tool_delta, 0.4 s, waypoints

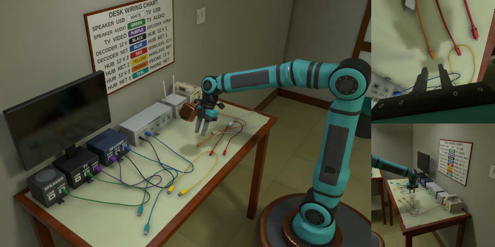R 67 839 1237, -25 94 -25, 72 0 -70, 27. Base. Camera 915, 0 54 84, 100 0 0

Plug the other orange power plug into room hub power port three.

R502501503498500497500 B500500500
